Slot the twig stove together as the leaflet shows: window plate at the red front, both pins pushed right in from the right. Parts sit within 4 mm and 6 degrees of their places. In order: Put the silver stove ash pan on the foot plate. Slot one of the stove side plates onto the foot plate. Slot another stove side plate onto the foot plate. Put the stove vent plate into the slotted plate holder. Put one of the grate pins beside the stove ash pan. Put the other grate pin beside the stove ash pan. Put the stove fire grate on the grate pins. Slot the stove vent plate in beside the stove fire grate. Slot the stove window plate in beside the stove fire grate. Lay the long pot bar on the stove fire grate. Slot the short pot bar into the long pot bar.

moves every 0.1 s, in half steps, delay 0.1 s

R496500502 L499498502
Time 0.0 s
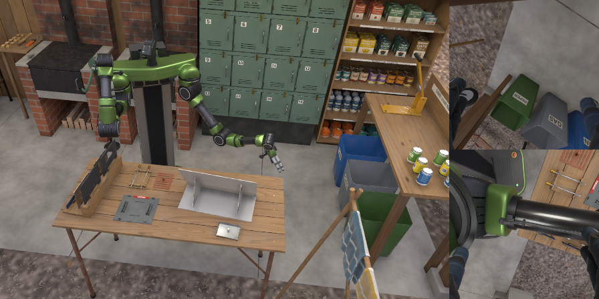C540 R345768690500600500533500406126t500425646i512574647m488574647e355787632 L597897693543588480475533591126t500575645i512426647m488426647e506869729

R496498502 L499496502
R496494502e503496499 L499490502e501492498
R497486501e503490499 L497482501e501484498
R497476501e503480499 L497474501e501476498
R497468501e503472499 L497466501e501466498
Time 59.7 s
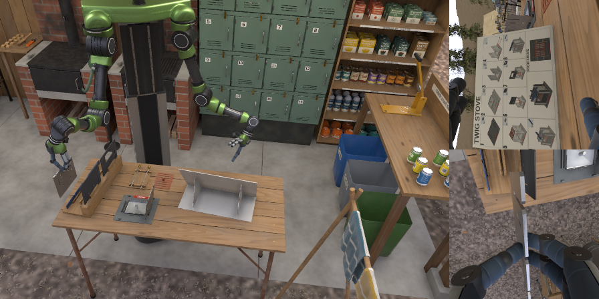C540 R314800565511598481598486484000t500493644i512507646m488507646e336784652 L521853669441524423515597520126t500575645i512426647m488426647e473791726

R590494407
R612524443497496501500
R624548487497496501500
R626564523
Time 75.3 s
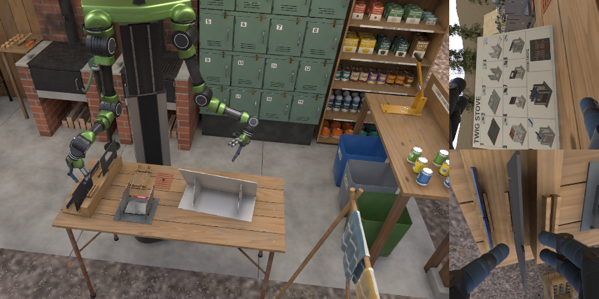C540 R318848597512598482598485486034t500474645i512525646m488525647e342794689 L521853669441524423515597519126t500575645i512426647m488426647e473791726

R629490536506496497500
R635508554505496499500
R631522572505496499500
R625530587505498499500
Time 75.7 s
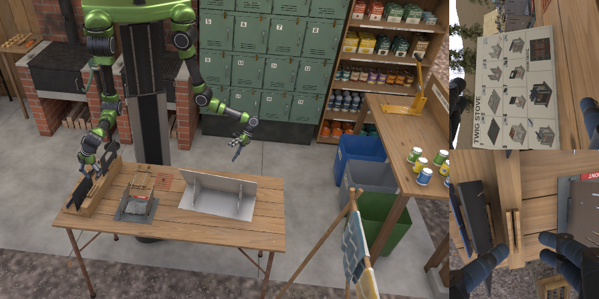C540 R335846600513598485598485487034t500474645i512525646m488525647e343795693 L522853669441524423514597520126t500575645i512426647m488426647e473791726

R616538598505498496500
R608540605505498496500
R601542613505498496500
R593542617505498496500
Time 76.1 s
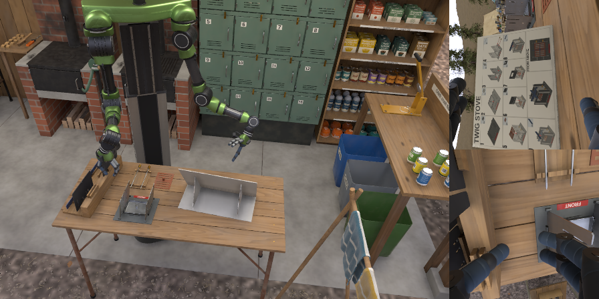C540 R356851616514598488598485488034t500474645i512525646m488525647e339794705 L522853669441524423514597519126t500575645i512426647m488426647e473791726

R589544622506498497500
R584546626
R580548628506498497500
R577550629
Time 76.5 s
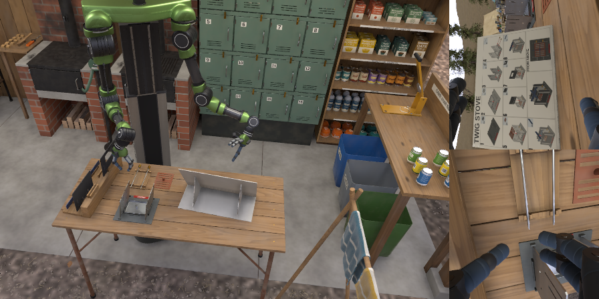C540 R370858634515598490598484488034t500474645i512525646m488525647e332793711 L522853669441524423514597519126t500575645i512426647m488426647e473791726

R576554628506498497500
R572558626506498497500
R572566619509498496500
R567572607509496496500
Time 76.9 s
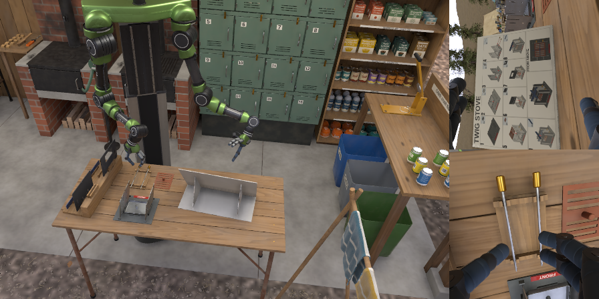C540 R381865651515598492598484489034t500474645i512525646m488525647e326792710 L522853669441524423514597519126t500575645i512426647m488426647e474791726

R555570581509496496500
R539562553509498496500
R522542527
R509524512
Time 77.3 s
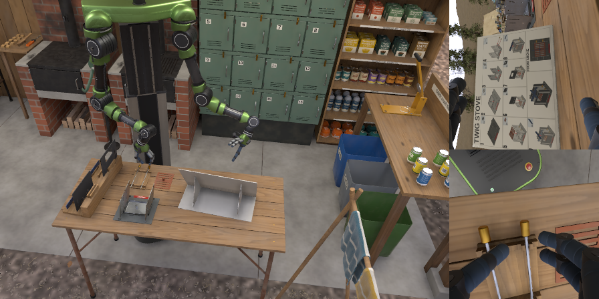C540 R391876665517599497598483490034t500474645i512525646m488525647e326793703 L522853669441524423514597520126t500575645i512426647m488426647e473791726

hold
hold
hold
hold
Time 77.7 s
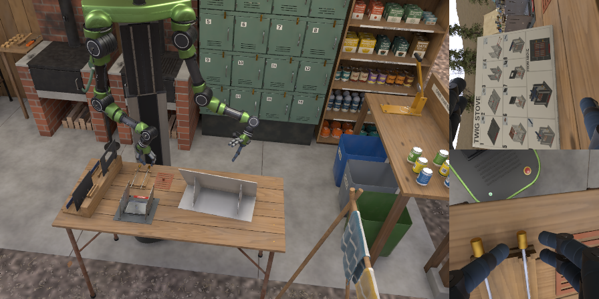C540 R392878666517598498598483490034t500474645i512525646m488525647e327793703 L522853669441524423514597519126t500575645i512426647m488426647e473791726

R497508501500498500500t500504500i500495500m500494499
R497516501
R498526499m500494500
R498532499t500504500i500495500m500495500
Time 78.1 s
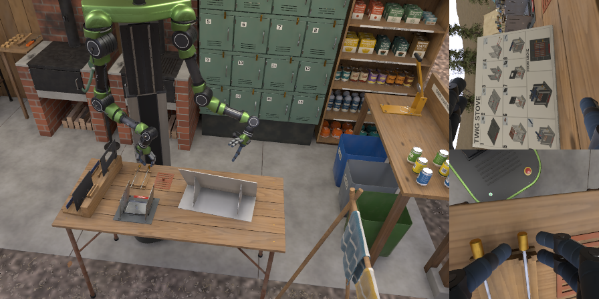C540 R392880666517598498598483490027t500477645i512521646m488521646e327793703 L522853669441524423514597519126t500575645i512426647m488426647e474791726

R498532499t500504500i500495500m500496500
R497526501m500495500
R499518502t500504500i500495500m500495500
Rt500504500i500495500
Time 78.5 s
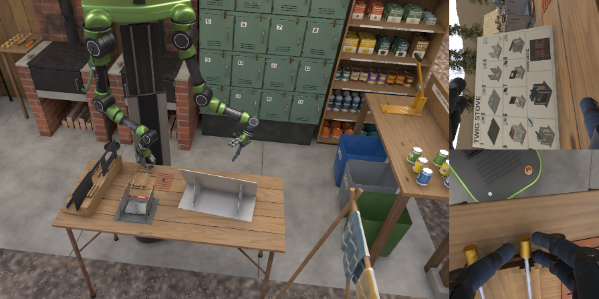C540 R392885666517598498598483490018t500481645i512516646m488516646e329793702 L522853669441524423514597520126t500575645i512426647m488426647e474791726

Ri500495500m500495500
Rt500504500i500495500m500501500
R497500501t500504501i500501500m500501500
Rt500499500i500499499m500498499
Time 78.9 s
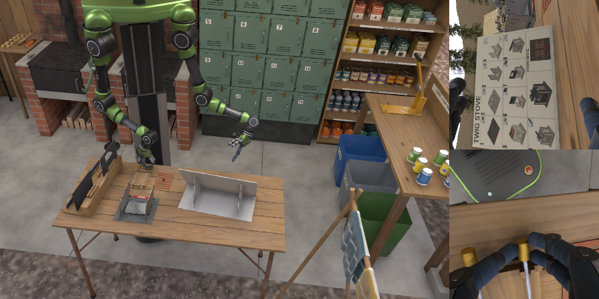C540 R392885666517598498598483490012t500485645i512513647m488514647e329793702 L522853669441524423514597519126t500575645i512426647m488426647e474791726

Rt500508496i500491496m500490497
R497496501t500517491i500483493m500483494
R497486501t500523487i500479491m500480491
R497472501t500522488i500481491
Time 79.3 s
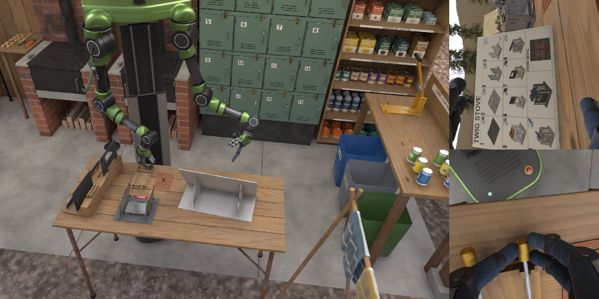C540 R392885666517598498598483490008t500487644i512511646m488512646e329793702 L522853669441524423514597519126t500575645i512426647m488426647e474791726

R499462502
R499458502t500521489
R499468502
R497480501
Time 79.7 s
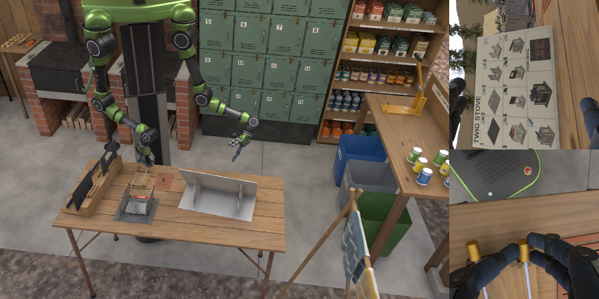C540 R392880666517598498598483490008t500487644i512511646m488512646e328793703 L522853669441524423514597519126t500575645i512426647m488426647e474791726

hold
R497496501
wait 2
R497492498501494503500
R492484493501486505500
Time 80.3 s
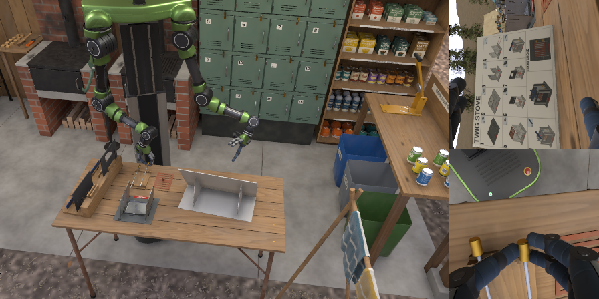C540 R392878666517598498598483490008t500487644i512511646m488512646e327793703 L522853669441524423514597519126t500575645i512426647m488426647e474791726

R483468481502474508500
R473450468502464513500
R456432449503458515500
R442418433503454518500
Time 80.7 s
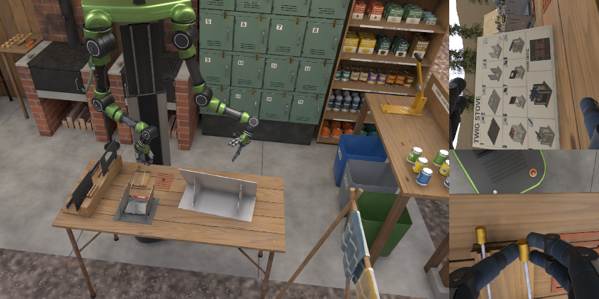C540 R389873663513599502599487504008t500487644i512511646m488512646e327793704 L522853669441524423514597519126t500575645i512426647m488426647e474791726

R430410422503454518500
R421406414503454518500
R413406412503456518500
R409408410502458517500
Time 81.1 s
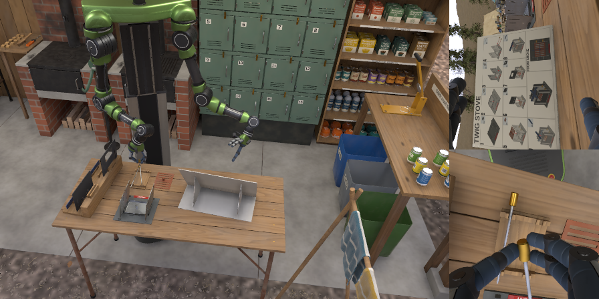C540 R381862652504600506597494525008t500487644i512511646m488512646e328793706 L522853669441524423514597519126t500575645i512426647m488426647e474791726

R406410408502458517500
R402414406500460516500
R402420403502460517500
R400424402501460519500
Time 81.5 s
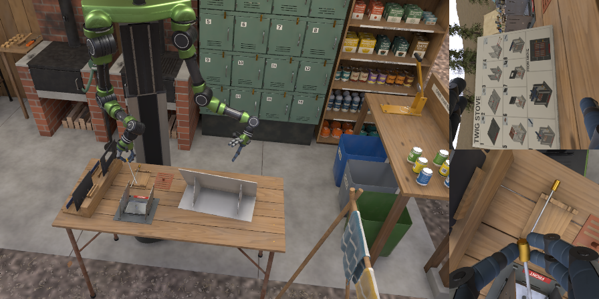C540 R367848638495600508589501546008t500487644i512511646m488512646e331793709 L522853669441524423514597519126t500575645i512426647m488426647e474791726

R397432398501458519500
R397438395501456519500
R398450389501454519500
R402460387501452519500
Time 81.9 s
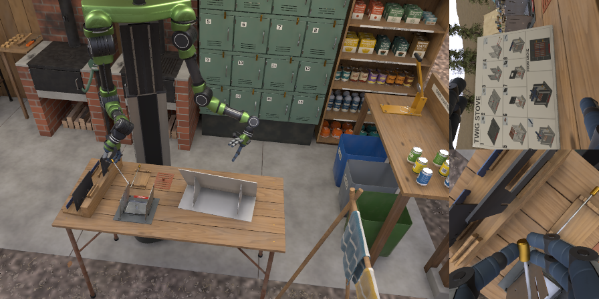C540 R352837623484599507577508564008t500487644i512511646m488512646e337793708 L522853669441524423514597519126t500575645i512426647m488426647e474791726

R408478388501450519500
R416496390502448520500
R429516396502448520500
R442536401502448520500
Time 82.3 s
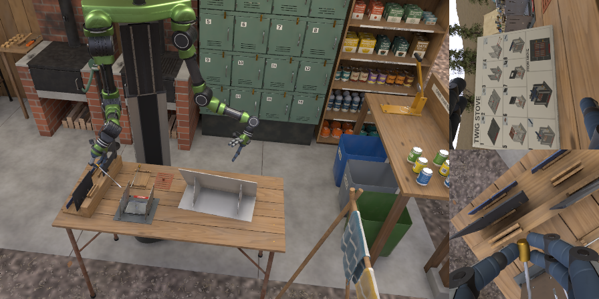C540 R337833606474596504557513581008t500487644i512511646m488512646e341794701 L522853669441524423514597519126t500575645i512426647m488426647e473791726

R456556409501448519500t500520490m500480491
R469574419501448519500
R481592433502448517500
R491602448502450517500
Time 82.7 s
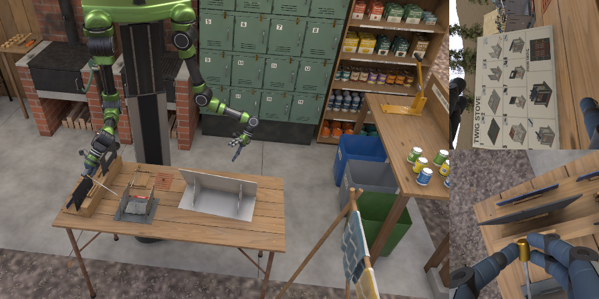C540 R328841590462592496528515595008t500487644i512511646m488512646e343795694 L522853669441524423514597520126t500575645i512426647m488426647e473791726

R497596466502458513500
R500580479499468509500
R502552489
R501528498499490502500
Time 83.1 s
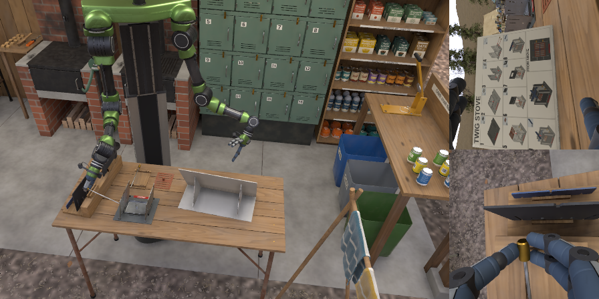C540 R327855584457589489506515599008t500487644i512511646m488512646e343794693 L521853669441524423514597520126t500575645i512426647m488426647e473791726

hold
R499504502
hold
hold
